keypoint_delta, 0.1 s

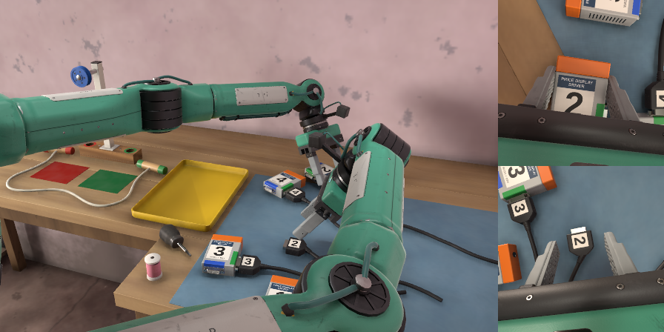R 108 478 690, -54 82 19, 33 -1 94, 57. L 205 516 945, 31 86 -42, -81 0 -59, 60. Camera 544, 0 46 89, 100 0 0

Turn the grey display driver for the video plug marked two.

R500499500499501499499501499 L492463495516499508493499499
